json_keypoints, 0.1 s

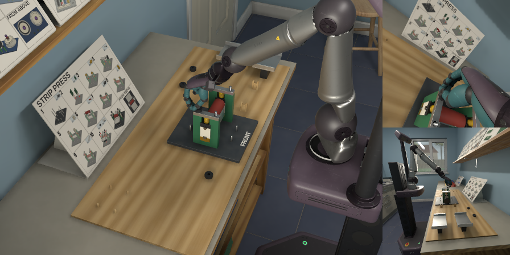R 493 -18 176, 0 1 -100, 99 -11 0, 0, tips 29 50 118, 24 60 125, 7 62 125, -10 42 59, -22 40 54. Base. Camera 15 1202 1237, 28 -70 -66, -93 -38 0
{"arm": {"points": [492.8, -19.1, 296.3, 483.4, -17.4, 176.3, 503.3, -19.6, 176.3], "thumb": [28.7, 49.9, 117.8], "index": [23.6, 59.6, 124.6], "middle": [7.3, 62.0, 125.3], "ring": [-10.3, 42.0, 58.8], "little": [-21.8, 40.0, 53.6]}, "base": [0.0, 0.0, 0.000]}

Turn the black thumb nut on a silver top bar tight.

{"arm": {"points": [489.2, -21.5, 294.9, 459.1, -18.2, 175.0, 518.5, -24.6, 174.8], "thumb": [16.7, 15.0, 124.6], "index": [24.3, 71.6, 125.6], "middle": [6.5, 73.7, 125.3], "ring": [-10.2, 40.2, 64.9], "little": [-21.1, 39.5, 59.3]}, "base": [0.1, 0.0, 0.000]}
